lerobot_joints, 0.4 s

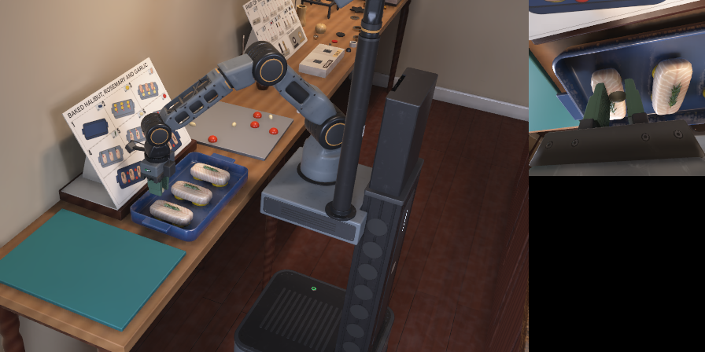R joints -47 38 86 0 57 46, 414 380 962, 0 -1 -100, 3 -100 1, 24. Torso joints 517. Base. Camera -406 1572 1993, 32 -76 -56, -90 -43 6
{"j1.pos": -47.1, "j2.pos": 37.7, "j3.pos": 86.0, "j4.pos": -0.4, "j5.pos": 56.6, "j6.pos": 45.8, "grip.pos": 25, "t1.pos": 517.1, "forward.pos": 0.0, "left.pos": 0.0, "turn_left.pos": 0.0}

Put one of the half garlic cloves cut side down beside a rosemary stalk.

{"j1.pos": -48.6, "j2.pos": 42.9, "j3.pos": 82.3, "j4.pos": -0.2, "j5.pos": 55.1, "j6.pos": 48.1, "grip.pos": 37, "t1.pos": 517.1, "forward.pos": 0.0, "left.pos": 0.0, "turn_left.pos": 0.0}
